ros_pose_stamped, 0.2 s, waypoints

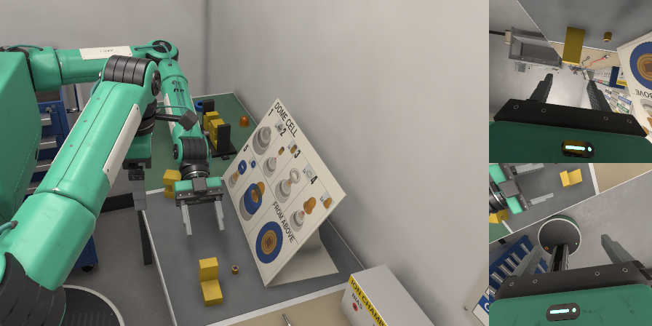R 421 -221 316, 0 0 -100, 0 -100 0, 110. L 545 -164 118, 10 -91 -40, 99 11 0, 64. Camera 483 -848 834, 16 78 -60, 99 -15 7
right_pose: {position: {x: 0.4206, y: -0.2212, z: 0.3157}, orientation: {x: -1.000, y: 0.000, z: 0.001, w: 0.000}}
right_gripper: {position: 0.1100}
left_pose: {position: {x: 0.5448, y: -0.1639, z: 0.1179}, orientation: {x: 0.559, y: 0.624, z: -0.366, w: 0.405}}
left_gripper: {position: 0.0639}

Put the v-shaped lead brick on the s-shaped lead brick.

right_pose: {position: {x: 0.4204, y: -0.2208, z: 0.3152}, orientation: {x: -1.000, y: 0.000, z: 0.000, w: 0.000}}
left_pose: {position: {x: 0.5442, y: -0.1743, z: 0.0983}, orientation: {x: 0.554, y: 0.618, z: -0.372, w: 0.416}}
